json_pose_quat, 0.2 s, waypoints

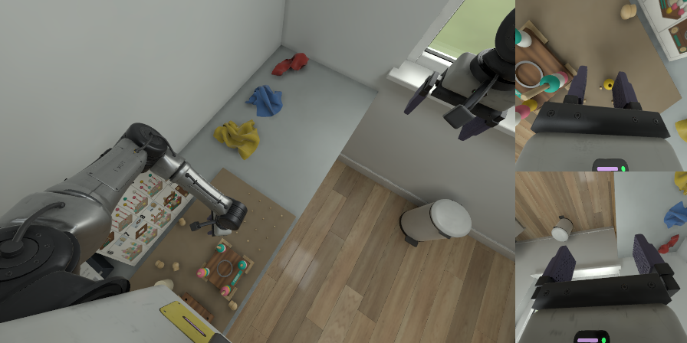R 611 -109 1448, 0 0 -100, 0 100 0, 94. L 215 242 950, -35 40 -85, 75 66 0, 43. Base. Camera 207 32 1790, 31 21 -92, 56 -83 0
{"right": {"position": [0.611, -0.109, 1.448], "rotation": [0.000, 0.000, 1.000, 0.000], "gripper": 0.094}, "left": {"position": [0.215, 0.242, 0.950], "rotation": [0.252, -0.397, -0.875, -0.114], "gripper": 0.043}, "base": [0.000, 0.000, 0.000]}

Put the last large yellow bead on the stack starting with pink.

{"right": {"position": [0.611, -0.110, 1.448]}, "left": {"position": [0.243, 0.252, 0.908], "rotation": [0.243, -0.460, -0.844, -0.132]}}
